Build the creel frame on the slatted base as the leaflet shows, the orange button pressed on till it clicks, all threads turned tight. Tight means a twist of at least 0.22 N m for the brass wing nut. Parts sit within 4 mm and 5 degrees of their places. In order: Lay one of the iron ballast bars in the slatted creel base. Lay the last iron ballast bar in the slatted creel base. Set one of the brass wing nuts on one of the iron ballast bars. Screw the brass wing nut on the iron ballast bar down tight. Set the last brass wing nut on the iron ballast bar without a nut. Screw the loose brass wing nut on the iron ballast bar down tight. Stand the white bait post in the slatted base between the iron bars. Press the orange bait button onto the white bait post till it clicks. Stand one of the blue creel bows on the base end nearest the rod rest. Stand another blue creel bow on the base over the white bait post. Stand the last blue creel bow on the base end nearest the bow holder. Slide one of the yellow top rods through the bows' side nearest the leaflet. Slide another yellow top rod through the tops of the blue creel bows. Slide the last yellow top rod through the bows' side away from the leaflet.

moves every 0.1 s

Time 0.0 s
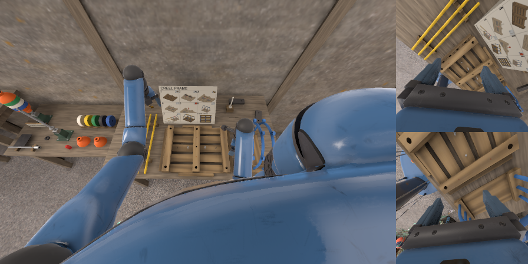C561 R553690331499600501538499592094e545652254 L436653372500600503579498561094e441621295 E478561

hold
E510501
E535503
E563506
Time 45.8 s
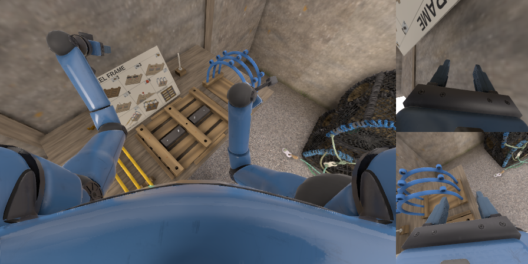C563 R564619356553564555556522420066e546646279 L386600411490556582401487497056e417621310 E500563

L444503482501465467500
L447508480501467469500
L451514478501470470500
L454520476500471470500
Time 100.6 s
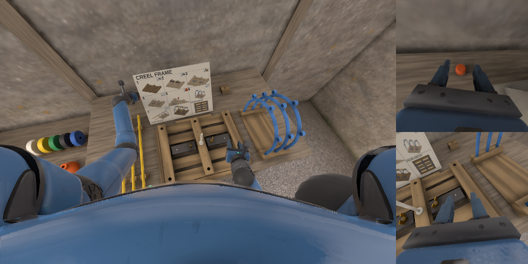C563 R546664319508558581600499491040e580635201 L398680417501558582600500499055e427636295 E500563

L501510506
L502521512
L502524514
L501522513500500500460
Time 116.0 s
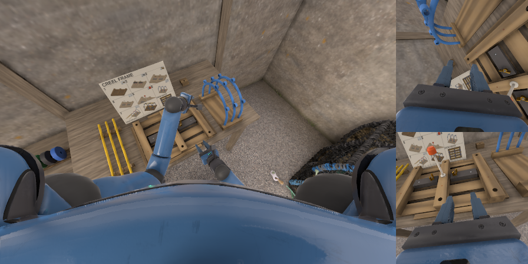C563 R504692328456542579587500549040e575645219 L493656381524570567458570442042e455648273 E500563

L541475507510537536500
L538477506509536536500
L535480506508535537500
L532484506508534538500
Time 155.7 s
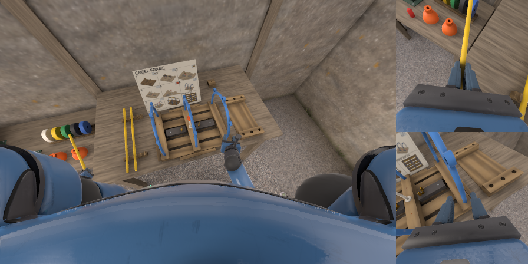C563 R547686337512557581599500485040e567645214 L341702292456571555577500563013e447652248 E500563

B500518539
B500511526
B500505512
hold
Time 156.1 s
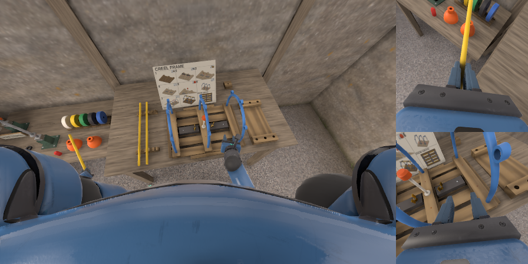C563 R547685337512557581599500485040e568645214 L342702292456571555577500563013e447652248 E500563

hold
hold
hold
hold
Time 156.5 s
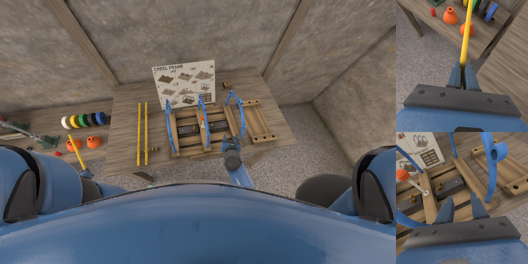C563 R546686336512557581599500485040e566645214 L341701292455571555577500563013e446652248 E500563

hold
hold
hold
L502497510499506501500
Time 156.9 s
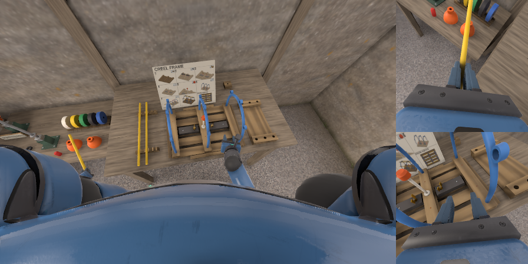C563 R547686337512557581599500485040e567645214 L341701292455571555577500563013e446652248 E500563

L503495521498513502500
L504493528498517502500
L505491532498519503500
L508491533498521504500
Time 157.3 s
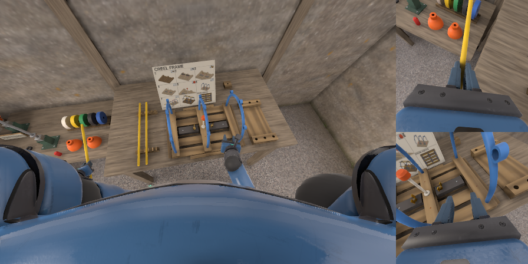C563 R546686337512557581599500485040e567645214 L343699301465571561589504546013e440652250 E500563

L510490531498521504500
L511489530499520504500
L511489530499520504500
L512489530500521504500
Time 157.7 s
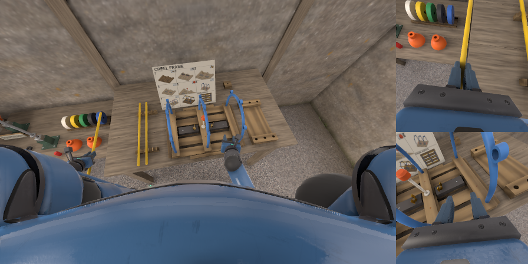C563 R546686337512557581599500485040e567645214 L347695315481572567598511516013e433651252 E500563

L512489529500521504500
L512490528500520504500
L512490528501520504500
L512490527501520505500
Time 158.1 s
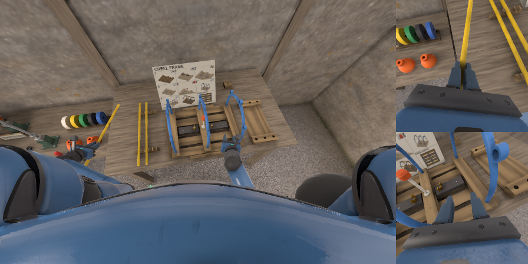C563 R547686337512557581599500485040e567645214 L353690329499571570597518484013e426649257 E500563

L511492527501520505500
L510492527502520504500
L509492528503520504500
L509493528503520504500
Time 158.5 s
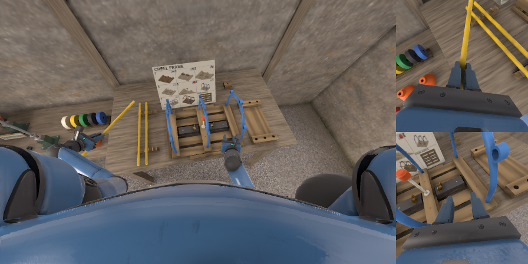C563 R546686337512557581599500485040e567645214 L357687341516570569586525455013e417646264 E500563

L509492528504520504500
L509491528505519504500
L509491528505519504500
L510490527506520504500
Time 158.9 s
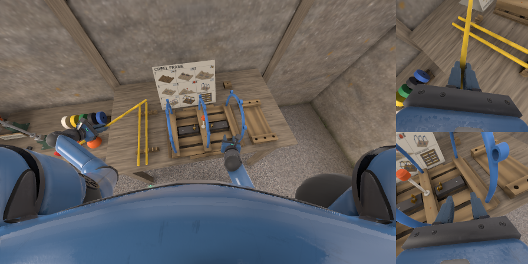C563 R546686337512557581599500485040e567645214 L362684354533568566566534433013e409640273 E500563

L511488527506519504500
L513486527507519504500
L514484526508519504500
L515483525508519503500
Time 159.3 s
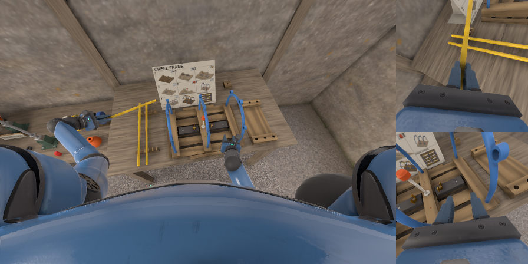C563 R547686336512557581599500485040e567645214 L368677367550563559537546420013e401631283 E500563

L516482524508518502500
L514484520507515502500
L512487515506511501500
L508491509504507501500
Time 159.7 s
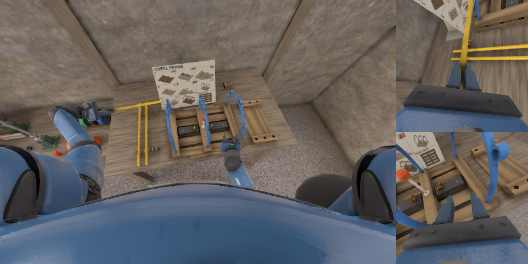C563 R546686336512557581599500485040e567645214 L374671376561559553517556419013e397623293 E500563

L504495503502504501500
L501498500
L500499500
L500499500500500499500
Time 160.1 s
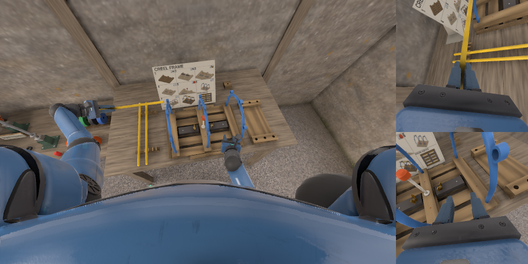C563 R546686337512557581599500485040e567645214 L375670378563558552513557419013e396621294 E500563

hold
hold
hold
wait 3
L499500500
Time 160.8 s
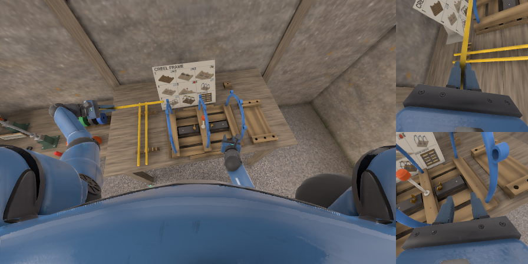C563 R546686337512557581599500485040e567645214 L375669378563558552514557419013e396621294 E500563

hold
hold
hold
L506499501
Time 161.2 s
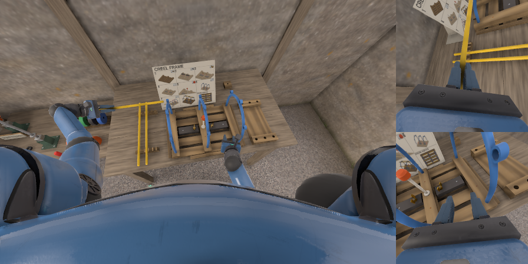C563 R547686337512557581599500485040e567645214 L375670378563558552514557419013e396621294 E500563

L511499502
L514499503
L516499503
L516500503
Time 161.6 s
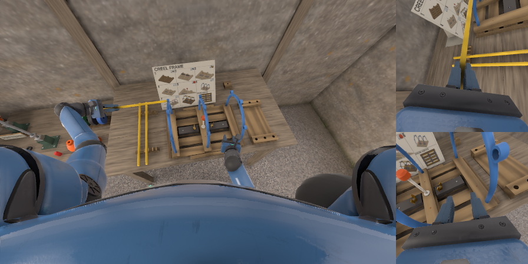C563 R546686337512557581599500485040e567645214 L381669379563558552514557419013e400625293 E500563

L515500502
L509499501
hold
L500499500
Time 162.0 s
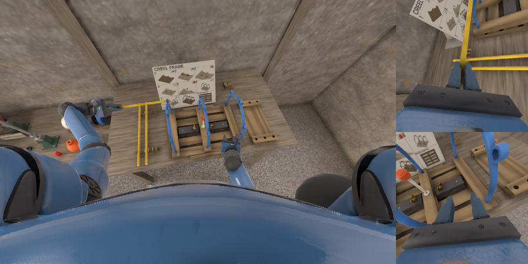C563 R546686337512557581599500485040e567645214 L385670379563558552514557419013e403628292 E500563

hold
hold
hold
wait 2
L515499503
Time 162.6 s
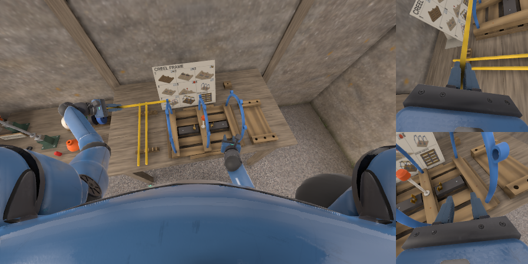C563 R546686337512557581599500485040e567645214 L385669380563558552514557419013e403628292 E500563

L531499505
L543500507
L548500508
L550500508
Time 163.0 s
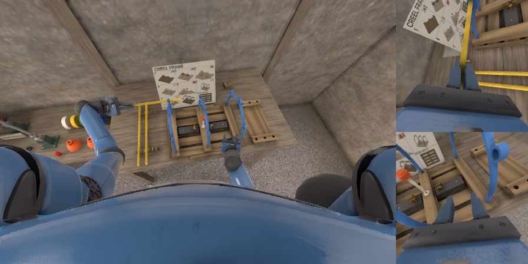C563 R546686337512557581599500485040e567645214 L405670383563558552514557419013e414635289 E500563

L550500508
L549500509
L549500509
L550500508
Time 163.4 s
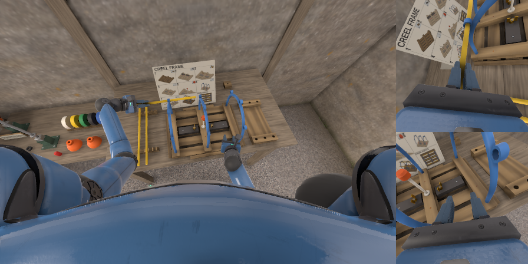C563 R547686337512557581599500485040e567645214 L427670387563558552514557419013e426641286 E500563

L548500508
L541500507
L531500505
L517500502
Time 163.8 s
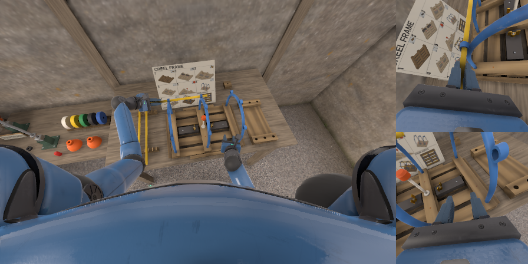C563 R546686337512557581599500485040e567645214 L443670390563558552514557419013e433643284 E500563

L505500501500500500500
hold
hold
L499500500500500500517
hold
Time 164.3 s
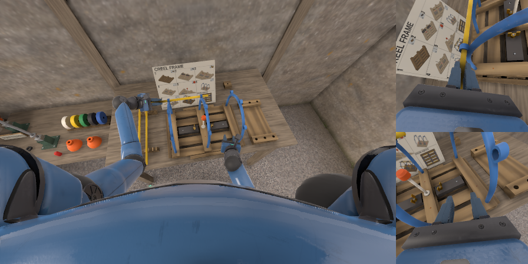C563 R546686337512557581599500485040e567645214 L444670390563558552514557419013e434644284 E500563

hold
L497500500
L486500498
L473499495
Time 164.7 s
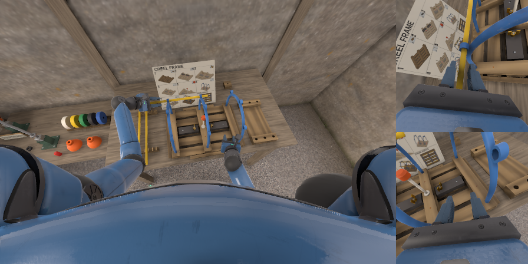C563 R546686337512557581599500485040e567645214 L441670389563558552513557419030e433643285 E500563

L463500493
L457500491
L455499491
L455500492
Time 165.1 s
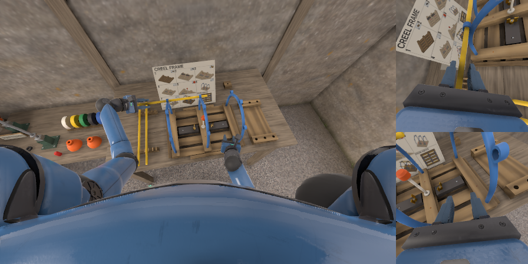C563 R546686337512557581599500485040e567645214 L423669386563558552514557419030e425641286 E500563

L455500492
L457499492
L464499493
L472500495
